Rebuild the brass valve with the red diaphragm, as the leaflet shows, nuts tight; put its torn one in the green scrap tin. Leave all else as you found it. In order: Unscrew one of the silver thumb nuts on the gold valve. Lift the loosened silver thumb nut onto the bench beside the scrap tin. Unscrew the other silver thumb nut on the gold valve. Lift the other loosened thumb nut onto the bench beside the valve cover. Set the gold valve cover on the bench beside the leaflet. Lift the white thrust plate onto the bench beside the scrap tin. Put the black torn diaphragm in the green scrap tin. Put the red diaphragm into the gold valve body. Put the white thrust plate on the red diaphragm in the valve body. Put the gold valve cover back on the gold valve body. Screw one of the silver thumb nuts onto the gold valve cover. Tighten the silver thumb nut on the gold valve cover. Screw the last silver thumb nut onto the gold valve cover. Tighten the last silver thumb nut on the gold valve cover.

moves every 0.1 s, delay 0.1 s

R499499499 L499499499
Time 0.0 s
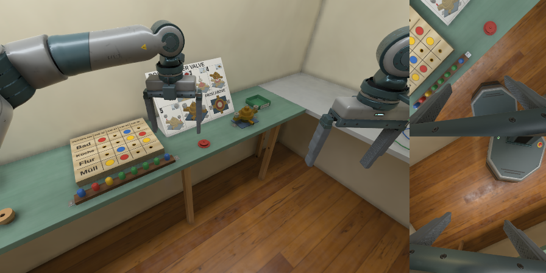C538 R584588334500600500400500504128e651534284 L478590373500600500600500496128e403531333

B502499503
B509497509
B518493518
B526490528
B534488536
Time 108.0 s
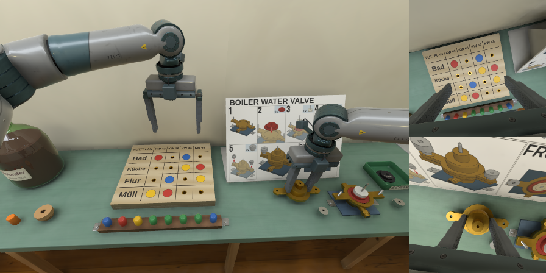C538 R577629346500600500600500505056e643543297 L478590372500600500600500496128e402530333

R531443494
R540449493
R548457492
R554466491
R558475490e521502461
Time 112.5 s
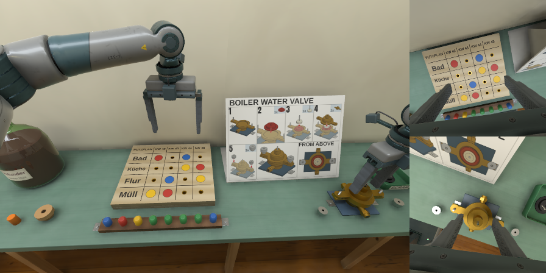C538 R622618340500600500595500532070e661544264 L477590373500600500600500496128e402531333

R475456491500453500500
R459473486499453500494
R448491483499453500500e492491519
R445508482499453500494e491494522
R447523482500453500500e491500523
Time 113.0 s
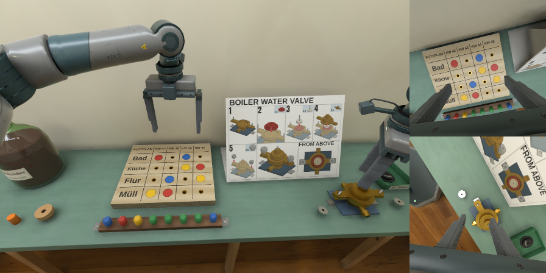C538 R608605335500600500552500585052e660539267 L477590373500600500600500496128e402531333

R454535484500453500494e491507524
R464544487500453501500e492510521
R475546490499453501500e494515518
R485541494499453501500e496515513
R492530497500461501500e497513509
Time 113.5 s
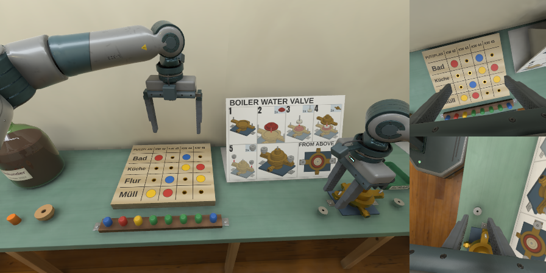C538 R593621330501600500485500599046e657542275 L478591373500600500600500496128e403531333

R496517498e499508504
R498506498501490500500e499503502
hold
hold
R499498500500500500500
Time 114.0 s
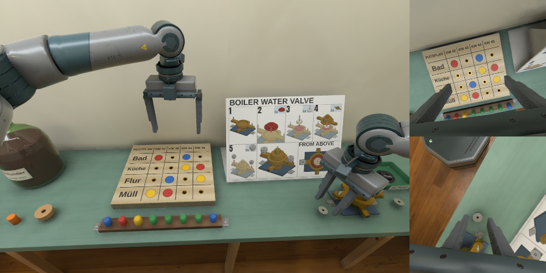C538 R591627329500600500458500591046e656545277 L477590373500600500600500496128e403531333

hold
hold
R500509499
R501519499
R501524499
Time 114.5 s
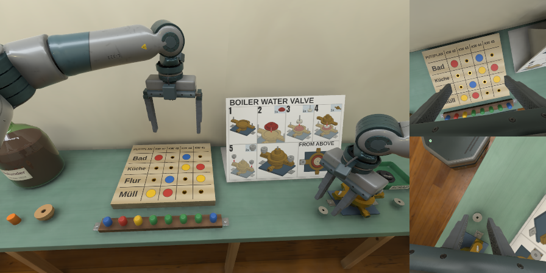C538 R591629330500600500458500591046e656545277 L478590373500600500600500496128e403530333

R500523499
R500517499
R499511499
hold
R499501499500500500472
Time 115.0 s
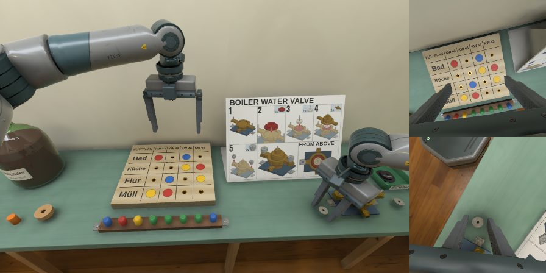C538 R592637330500600500458500591046e656549278 L478590373500600500600500496128e403530333

hold
hold
hold
hold
hold
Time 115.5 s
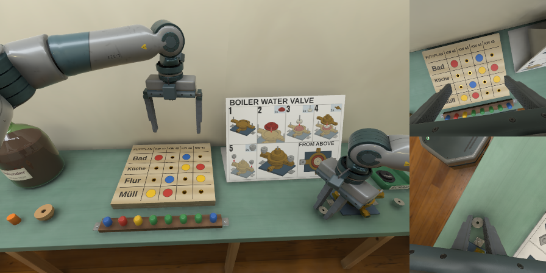C538 R592637329500600500458500591026e656549278 L478590373500600500600500496128e403530333

R500497500500497500490
R500485500500480500490
R502471501500460500500e500487498
R507459504500446500500e501483495
R512453508500441500500e502480492
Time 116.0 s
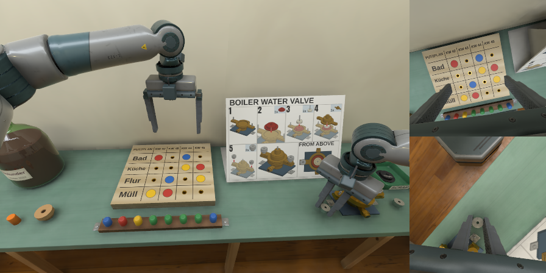C538 R592632330500600500435500576025e656548277 L478591373500600500600500496128e402531333

R520457513500442500500
R526464517500443500500
R528477518500443499500
R526491517500441499500
R519500512500452499500
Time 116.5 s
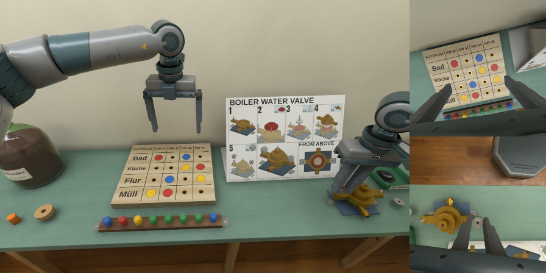C538 R602617336499600500400499501025e658542273 L478590373500600500600500496128e403530333

R510502507500470499500
Re499499503
R500499500
hold
hold
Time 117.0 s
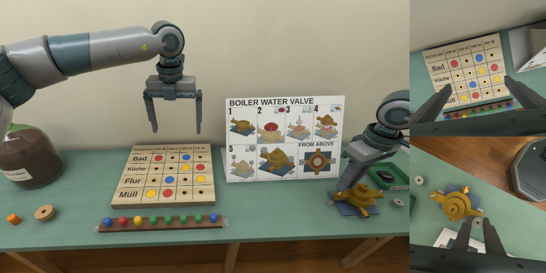C538 R606618339500600500406500466025e658543273 L477591373500600500600500496128e402531333

R499503499
R499506499
R499508498
R499507498
R499507499
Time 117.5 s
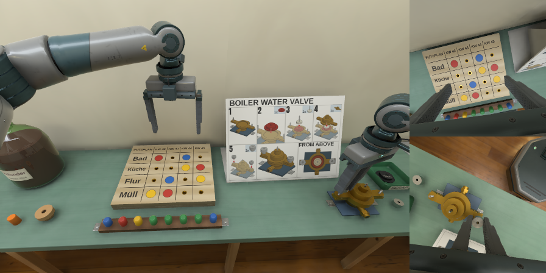C538 R606621339500600500406500466025e658544273 L477591373500600500600500496128e402531333

R499507499
R499507499
R499506499501504500500
R499504499501523500500
R500501499501545500500e499497501
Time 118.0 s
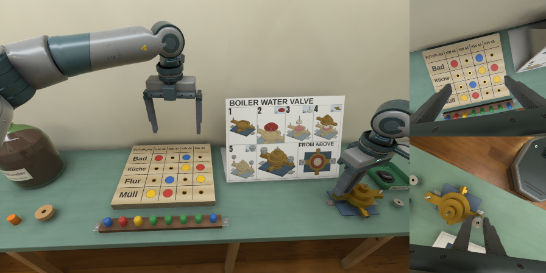C538 R606624339500600500405500469025e658545273 L477591373500600500600500496128e402531333

R499501499500562500500
R499501499500569500500
R499501499500571500500
R499501499500572500500e499501503
R499501499500572500500
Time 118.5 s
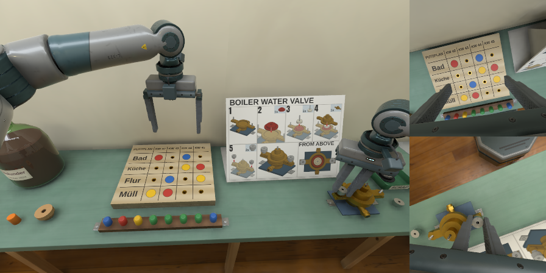C538 R606624339500600500417500555025e658545273 L478590373500600500600500496128e403531333

R500501499500572500500e499498502
R500501499500571500500
R500501499501572500500
R500501499501572500500e498499503
R500501499501572500500
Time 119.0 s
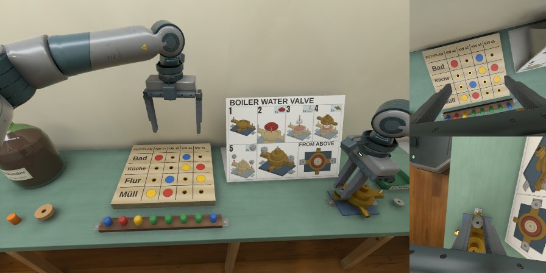C538 R606624339500600500506500600025e658544273 L478590373500600500600500496128e403531333

R500500499500572500500
R500500499500572500500
R499500499500571500500e499498502
R499500499500571500500
R499500499500572500500
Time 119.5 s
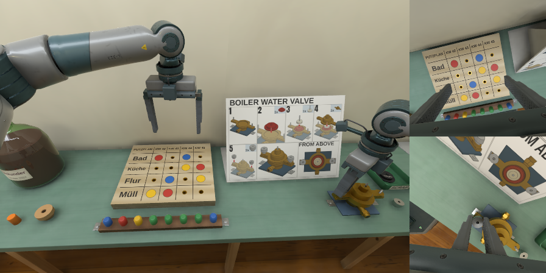C538 R606624339500600500589500545025e658544273 L478590373500600500600500496128e403531333

R499500499500572500500
R499500499500572500500e499498502
R499500499500572500500
R499500499500572500500
R499500499500571500500
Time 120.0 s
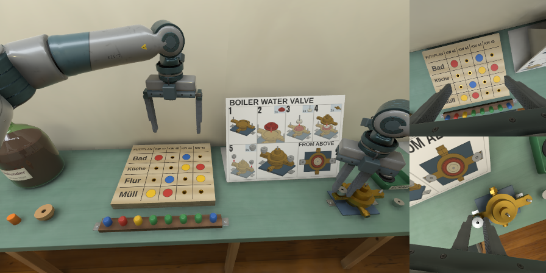C538 R606624339500600500583500444025e658543273 L478590373500600500600500496128e403531333

R499500499500571500500e499498502
R499500499500571500500
R499500499500571500500
R499500499500567500500
R499500499500548500500
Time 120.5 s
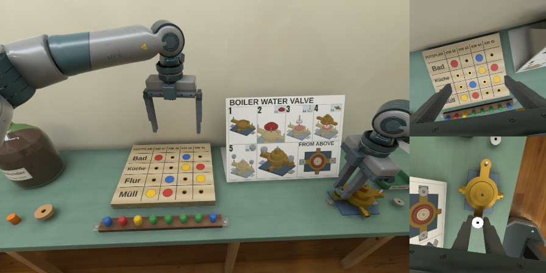C538 R606624339500600500494500400025e658543273 L478590373500600500600500496128e403530333

R499500499500526500500
hold
hold
hold
hold
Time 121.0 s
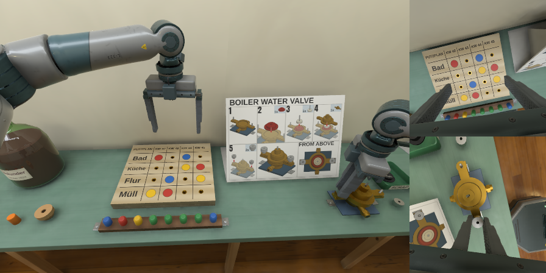C538 R606624339500600500462500407025e658544273 L478590373500600500600500496128e403530333

R499500499500477500510e497497505
R499500499500453500508
R499500499500436500500
R499499499500431500500
R499499499500429500500e498500504
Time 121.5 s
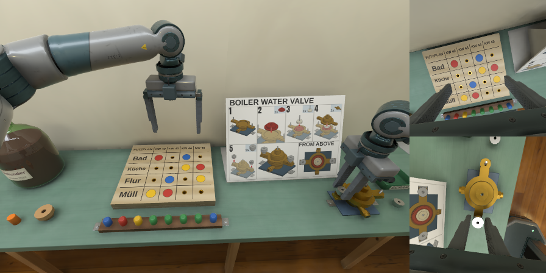C538 R606624339500600500513500401033e658544273 L478590373500600500600500496128e403531333

R499498499500429500500
R499498500500429500500
R499498499500429500500e500500501
R500499499501429500500
R499499499501429500500
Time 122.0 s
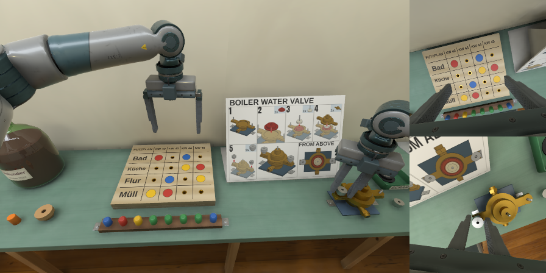C538 R606624339500600499592500462033e658544273 L477590373500600500600500496128e402531333

R499499499500429500500e500500501
R499499499500429500500
R499499500500429500500
R499499500500429500500e499498502
R499499499500429500500
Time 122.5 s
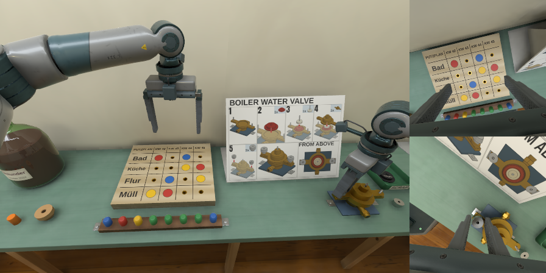C538 R606624339500600500579500561033e658545273 L477590373500600500600500496128e402531333

R499498499500429500500
R499498499500429500500
R499499499500429500500e498500504
R499499499500429500500
R499499499500429500500
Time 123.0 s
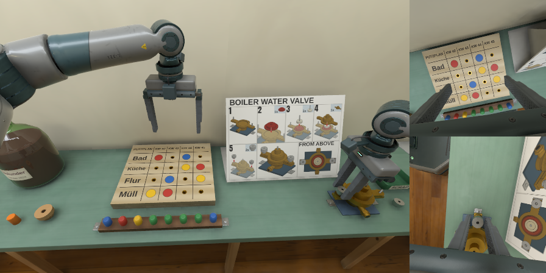C538 R606624339500600500487500599033e658545273 L477590373500600500600500496128e402531333

R499499499500429500500
R500499499500429499500e498500504
R500499499500430499500
R499498499500429500500
R499499499500429500500e499500502
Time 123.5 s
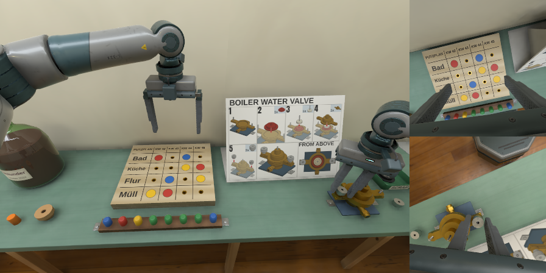C538 R606624339500600500408500539033e658545273 L477590373500600500600500496128e402531333

R499499499500433500500
R499498499500452499500
R499498499500478499485
R499499499500514500500
R499499499500543500500e499497502
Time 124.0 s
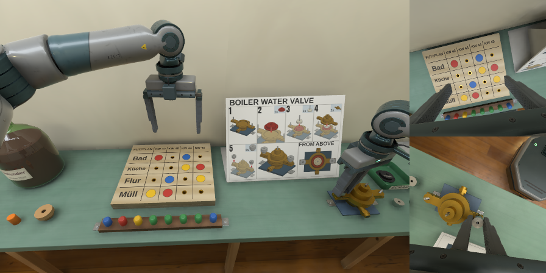C538 R606624339500600500405500470025e658545273 L477590373500600500600500496128e402531333

R499499499500562500500
R499499499500569500500
R499499499500571500490
R499499499500571500500e498499504
R499499499500571500500
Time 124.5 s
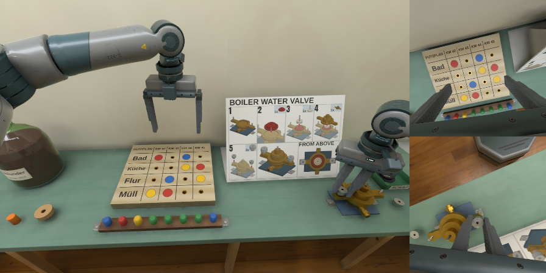C538 R606624339500600500417500556025e658545273 L477590373500600500600500496128e402530333

R499499499500571500500
R499499499500571500500
R499499499500571500500e499498502
R500499499500571500500
R499499499500571500500
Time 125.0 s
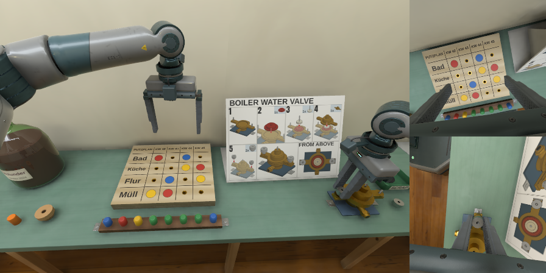C538 R606624339500600500507500600025e658545273 L478591373500600500600500496128e402531333

R499499499500571499500
R499499499500571499500e498498504
R499499499500571500500
R499499499500571500500
R499498499500571500500e499498502
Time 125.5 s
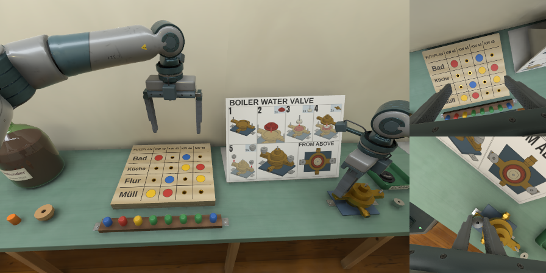C538 R606624339500600500590500544025e658544273 L477590373500600500600500496128e402531333

R499498499500571500500
R499498499500571500500
R499498499500571499500e498498504
R499498499500571499500
R499498499500571500500
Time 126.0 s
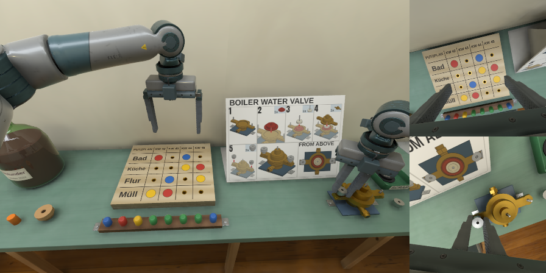C538 R606624339500600500583500444025e658544273 L477590373500600500600500496128e402531333

R499498499500571500500e499498502
R499498499500571499500
R499498499500571499500
R499498499500567500500
R499498499500548500500
